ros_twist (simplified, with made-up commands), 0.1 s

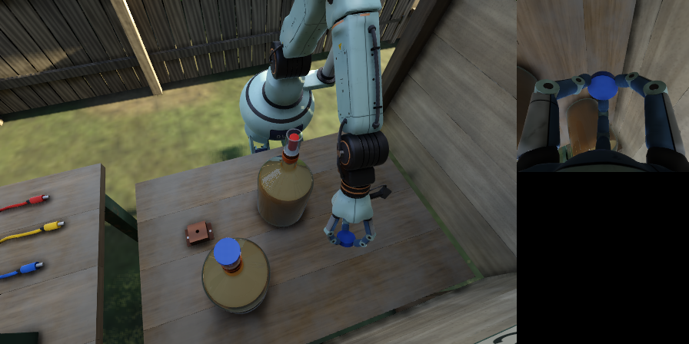R 547 -19 883, 42 -1 -91, 82 -41 39, 37, tips 0 -27 145, 22 14 145, -23 14 145. Base. Camera 673 -282 1497, -51 13 -85, 23 97 0

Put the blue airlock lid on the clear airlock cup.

twist: {linear: {x: -0.087, y: 0.000, z: 0.210}, angular: {x: 0.03, y: -0.23, z: -0.11}}
gripper: {position: 0.022}
thumb: {thumb_x: 0.000, thumb_y: 0.000, thumb_z: 0.000}
index: {index_x: 0.000, index_y: 0.000, index_z: 0.000}
middle: {middle_x: 0.000, middle_y: 0.000, middle_z: 0.000}
cmd_vel: {linear: {x: 0.000, y: 0.000}, angular: {z: 0.00}}
